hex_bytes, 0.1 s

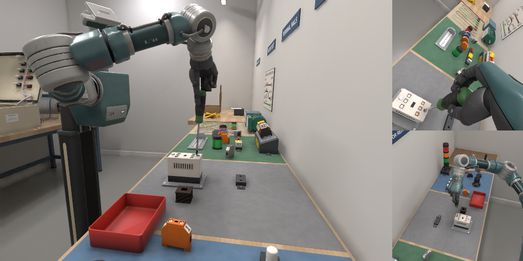R 8 37 679, 1 100 3, 18 -3 98, 24, tips 13 26 124, 23 63 124, 6 67 125, -10 43 56, -22 42 51. Base. Camera 302, 0 19 98, 100 0 0

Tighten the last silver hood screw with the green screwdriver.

80F7FA801801808A81E958138027FD800800800800800800800800800800800800800800800
